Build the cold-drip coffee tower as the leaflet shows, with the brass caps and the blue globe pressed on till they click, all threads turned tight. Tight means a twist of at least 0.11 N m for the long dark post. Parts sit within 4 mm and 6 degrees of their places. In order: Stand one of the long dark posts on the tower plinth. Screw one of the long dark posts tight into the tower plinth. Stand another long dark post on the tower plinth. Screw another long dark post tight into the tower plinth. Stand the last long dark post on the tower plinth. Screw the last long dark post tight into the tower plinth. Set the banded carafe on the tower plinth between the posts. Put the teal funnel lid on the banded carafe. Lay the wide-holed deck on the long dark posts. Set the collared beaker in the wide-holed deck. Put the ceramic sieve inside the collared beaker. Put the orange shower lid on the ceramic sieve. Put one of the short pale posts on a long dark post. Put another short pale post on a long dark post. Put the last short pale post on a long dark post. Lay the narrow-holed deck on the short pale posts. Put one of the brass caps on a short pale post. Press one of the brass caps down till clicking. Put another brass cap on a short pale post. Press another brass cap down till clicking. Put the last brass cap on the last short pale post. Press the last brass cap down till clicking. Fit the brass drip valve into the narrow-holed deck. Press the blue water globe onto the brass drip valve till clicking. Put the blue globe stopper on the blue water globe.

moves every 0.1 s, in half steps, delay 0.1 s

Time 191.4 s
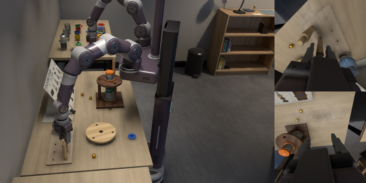C531 R427698716501600500478500598074e467585704 L410750528500600501420499560042e438632549

hold
hold
hold
hold
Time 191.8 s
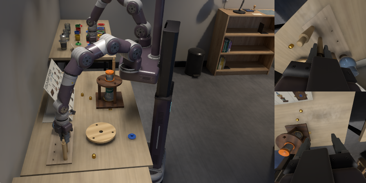C531 R427698716501600500478500598074e467585704 L410751528499600501420499560021e438633549

hold
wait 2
L502472503498498501500
L505446513
L515440547500494500500
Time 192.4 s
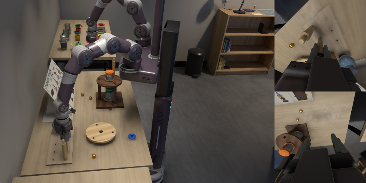C531 R427698716501600500478500598074e467585704 L410747528499600500419499559021e438631549

L524446583502490499500
L527452602502488499500
L530456607502488499500
L531458609502488499500
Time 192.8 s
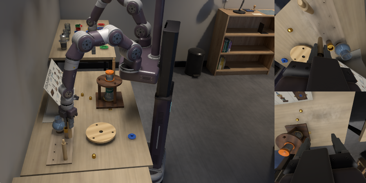C531 R427698716501600500478500598074e467585704 L414736546499600500415499553021e438616558

L531460609502488499500
L531460609502488499500
L531460609502488499500
L530458607502488499500
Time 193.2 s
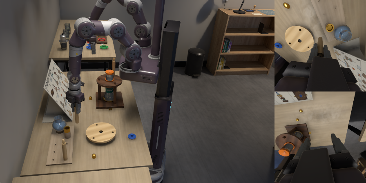C531 R427698716501600500478500598074e467585704 L421728569499600500411499545021e438604573

L530460607500488500500
L528460608500488500500
L528458608502488499500
L531460609502488499500
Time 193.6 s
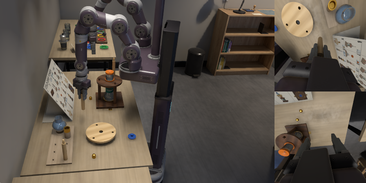C531 R427698716501600500478500598074e467585704 L426720590499600499408499538021e441594591

L530460607502488499500
L527460606502488499500
L528460608502488499500
L529460610502486499500
